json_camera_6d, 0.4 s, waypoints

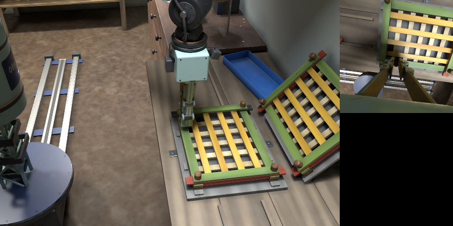R 48 11 1020, 0 77 64, 14 63 -76, 17. Camera 706, -1 -78 -63
{"arm": {"position": [0.048, 0.011, 1.020], "rotation": [0.991, -0.084, 0.108, 0.137, 0.629, -0.765], "gripper": 0.017}}

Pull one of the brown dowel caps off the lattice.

{"arm": {"position": [0.047, 0.019, 1.026], "rotation": [0.990, -0.087, 0.106, 0.138, 0.624, -0.769], "gripper": 0.032}}
